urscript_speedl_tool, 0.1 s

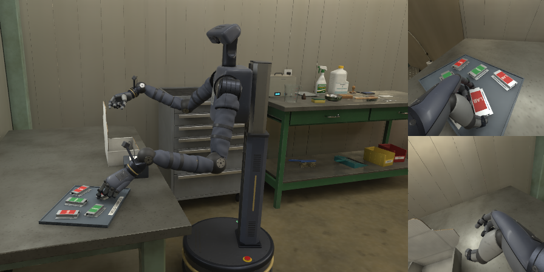R -506 407 1986, -9 57 -81, -99 0 11, 36, tips 15 12 125, 15 82 125, 6 44 75, -10 40 66, -21 39 60. L -368 609 1258, -44 84 32, 59 0 81, 43, tips 15 -7 124, 15 -87 125, 6 -43 72, -10 -40 64, -21 -39 58. Base. Camera 632, 1 27 96, 100 -3 0

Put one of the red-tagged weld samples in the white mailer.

speedl(in_tool([0.000, 0.000, 0.000, 0.00, 0.00, 0.00]), a=5) # right
rq_move(159) # right
set_thumb([0.000, 0.000, 0.000]) # right
set_index([0.000, 0.000, 0.000]) # right
set_middle([0.000, 0.000, 0.000]) # right
set_ring([0.000, 0.000, 0.000]) # right
set_little([0.000, 0.000, 0.000]) # right
speedl(in_tool([0.019, 0.001, -0.028, 0.00, 0.00, 0.00]), a=5) # left
rq_move(183) # left
set_thumb([-0.003, -0.013, 0.001]) # left
set_index([0.001, 0.014, -0.001]) # left
set_middle([0.000, -0.001, -0.018]) # left
set_ring([0.000, 0.000, -0.018]) # left
set_little([0.008, -0.005, -0.013]) # left
set_base([0.000, 0.000, 0.00])
